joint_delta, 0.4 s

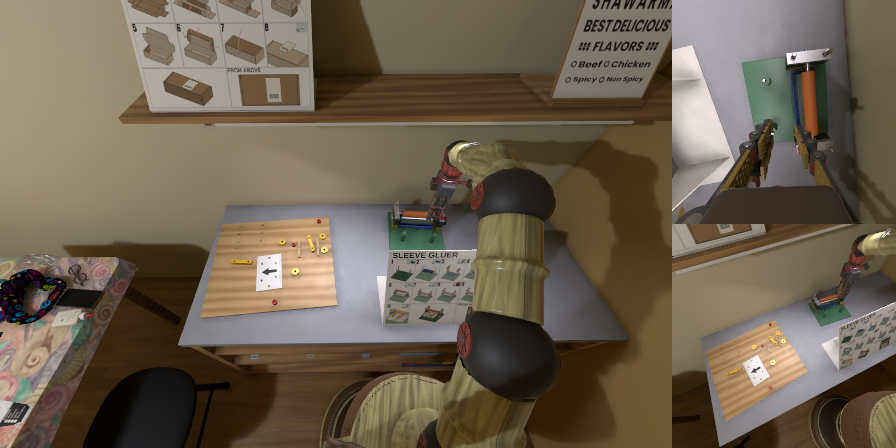R joints 2 39 20 61 0 58 -95, 772 -23 176, 1 0 -100, 100 7 1, 36. Torso joints 268. Base. Camera 55 207 932, 60 14 -79, 22 -98 0

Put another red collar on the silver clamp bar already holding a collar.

R426408547604504443572500 B500500500
